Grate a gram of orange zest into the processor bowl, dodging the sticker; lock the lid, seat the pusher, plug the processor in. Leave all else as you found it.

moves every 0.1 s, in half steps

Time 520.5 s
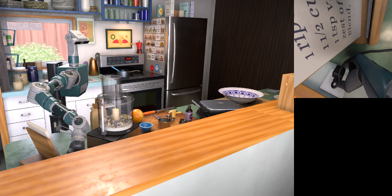C516 R418632456508508401490599507021t517522624i514571625m506545563r490543556l478542550e355575544

hold
hold
hold
hold
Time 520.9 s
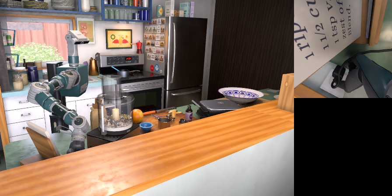C516 R418632456508508401490599507021t517522624i514571625m506545563r490543556l478542550e355575544

hold
hold
hold
hold
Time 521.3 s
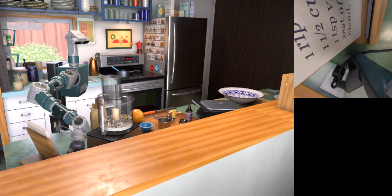C516 R418632456508508401490599507021t517522624i514571625m506545563r490543556l478542550e355575544

hold
hold
hold
hold
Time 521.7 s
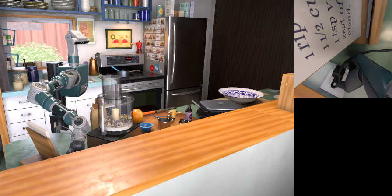C516 R418632456508508401490599507021t517522624i514571625m506545563r490543556l478542550e355575544

hold
hold
hold
hold
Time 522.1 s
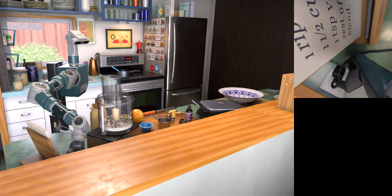C516 R418632456508508401490599507021t517522624i514571625m506545563r490543556l478542550e355575544

hold
hold
hold
hold
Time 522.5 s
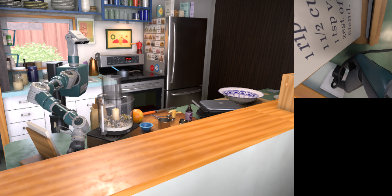C516 R418632456508508401490599507021t517522624i514571625m506545563r490543556l478542550e355575544

hold
hold
hold
hold
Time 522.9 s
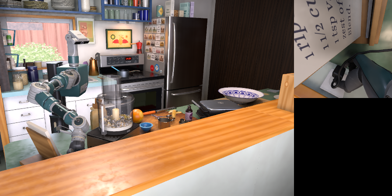C516 R418632456508508401490599507021t517522624i514571625m506545563r490543556l478542550e355575544

hold
hold
hold
hold
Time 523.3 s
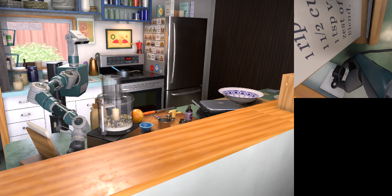C516 R418632456508508401490599507021t517522624i514571625m506545563r490543556l478542550e355575544

hold
hold
hold
hold
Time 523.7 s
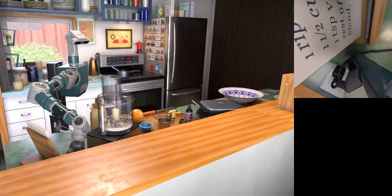C516 R418632456508508401490599507021t517522624i514571625m506545563r490543556l478542550e355575544

hold
hold
hold
hold
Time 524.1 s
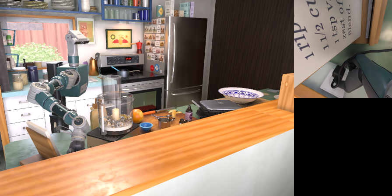C516 R418632456508508401490599507021t517522624i514571625m506545563r490543556l478542550e355575544

hold
hold
hold
hold
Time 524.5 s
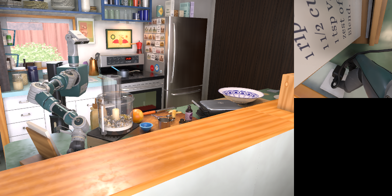C516 R418632456508508401490599507021t517522624i514571625m506545563r490543556l478542550e355575544

hold
hold
hold
hold
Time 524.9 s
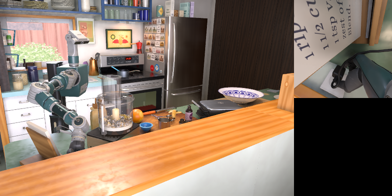C516 R418632456508508401490599507021t517522624i514571625m506545563r490543556l478542550e355575544

hold
hold
hold
hold
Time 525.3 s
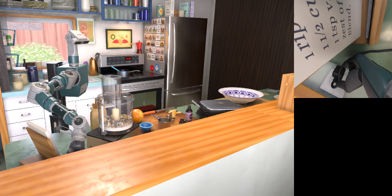C516 R418632456508508401490599507021t517522624i514571625m506545563r490543556l478542550e355575544

hold
hold
hold
hold
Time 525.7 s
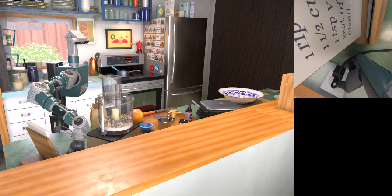C516 R418632456508508401490599507021t517522624i514571625m506545563r490543556l478542550e355575544

hold
hold
hold
hold
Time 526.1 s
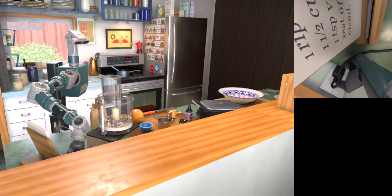C516 R418632456508508401490599507021t517522624i514571625m506545563r490543556l478542550e355575544

hold
hold
hold
hold
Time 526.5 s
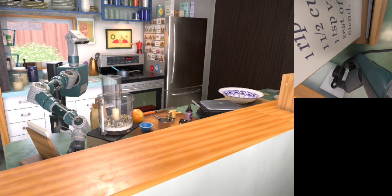C516 R418632456508508401490599507021t517522624i514571625m506545563r490543556l478542550e355575544

hold
hold
hold
hold
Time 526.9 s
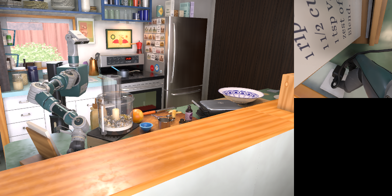C516 R418632456508508401490599507021t517522624i514571625m506545563r490543556l478542550e355575544

hold
hold
hold
hold
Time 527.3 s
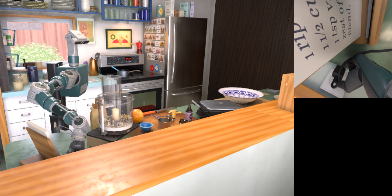C516 R418632456508508401490599507021t517522624i514571625m506545563r490543556l478542550e355575544

hold
hold
hold
hold
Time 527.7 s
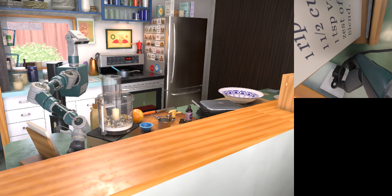C516 R418632456508508401490599507021t517522624i514571625m506545563r490543556l478542550e355575544

hold
hold
hold
hold
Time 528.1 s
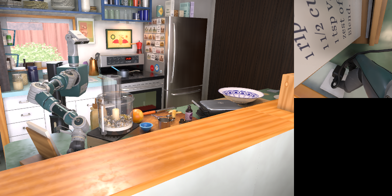C516 R418632456508508401490599507021t517522624i514571625m506545563r490543556l478542550e355575544

hold
hold
hold
hold
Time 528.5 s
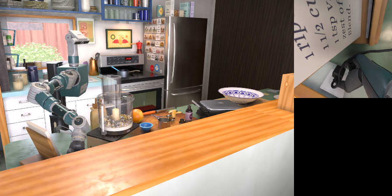C516 R418632456508508401490599507021t517522624i514571625m506545563r490543556l478542550e355575544

hold
hold
hold
hold
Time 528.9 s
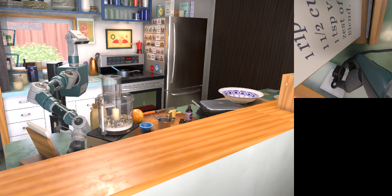C516 R418632456508508401490599507021t517522624i514571625m506545563r490543556l478542550e355575544

hold
hold
R491492492502498504500
R494490487503498507500
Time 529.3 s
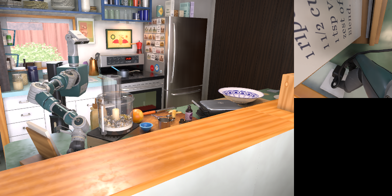C516 R418632455508508401489599507021t517522624i514571625m506545563r490543556l478542550e356575544

R496490485503496507500
R494490484503496507500
R492488483502496508500
R492488483503496509500
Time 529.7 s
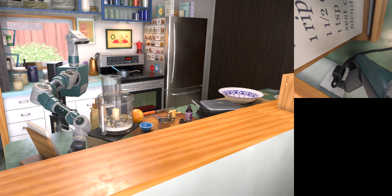C516 R419631454508510401484598509021t517522624i514571625m506545563r490543556l478542550e359576544

R489488483
hold
R485492490
hold
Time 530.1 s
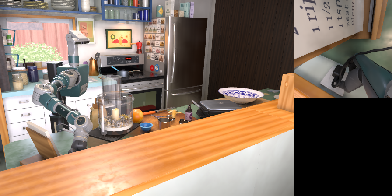C516 R420630453507511401482598510021t517522624i514571625m506545563r490543556l478542550e360577544

hold
hold
hold
hold
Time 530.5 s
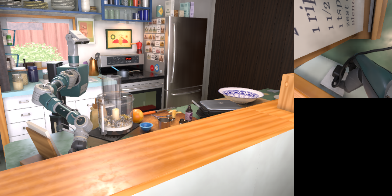C516 R420630453507511401482598509021t517522624i514571625m506545563r490543556l478542550e360577544

hold
hold
hold
hold
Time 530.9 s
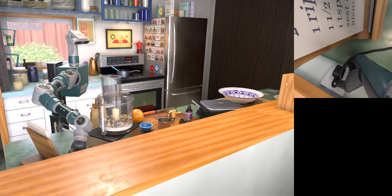C516 R420630453507511401482598509021t517522624i514571625m506545563r490543556l478542550e360577544

hold
hold
hold
hold
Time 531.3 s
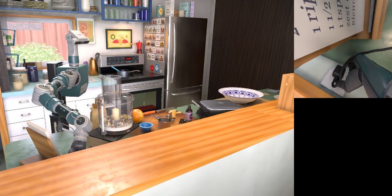C516 R420630453507511401482598510021t517522624i514571625m506545563r490543556l478542550e360577544

hold
hold
hold
hold
